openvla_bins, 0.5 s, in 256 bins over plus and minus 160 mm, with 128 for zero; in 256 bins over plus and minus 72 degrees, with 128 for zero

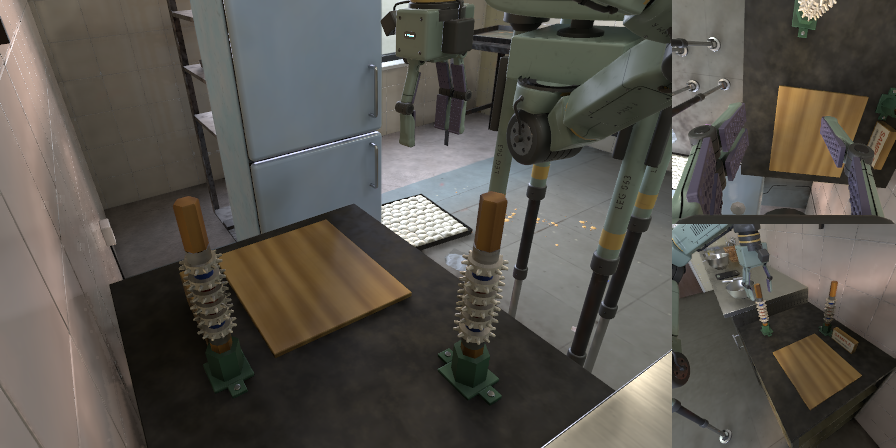R 126 -131 602, 5 86 51, -79 35 -50, 70. Base. Camera 525, -5 -86 -51

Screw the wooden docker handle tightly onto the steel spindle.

127 127 130 128 128 128 149 128 128 128
